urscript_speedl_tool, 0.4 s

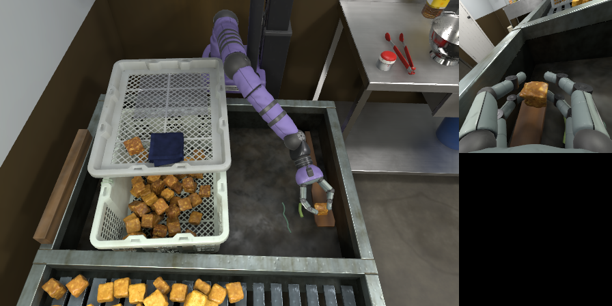R 325 915 433, 32 38 -87, -93 29 -22, 29, tips 18 -23 147, 18 22 146, -18 22 147, -18 -23 147. Camera 1687, 1 81 58, 100 -2 0

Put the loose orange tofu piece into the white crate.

speedl(in_tool([0.105, 0.100, -0.128, -0.19, 0.02, 0.07]), a=5)
rq_move(196)
set_thumb([0.000, 0.000, 0.000])
set_index([0.000, 0.000, 0.000])
set_middle([0.000, 0.000, 0.000])
set_ring([0.000, 0.000, 0.000])
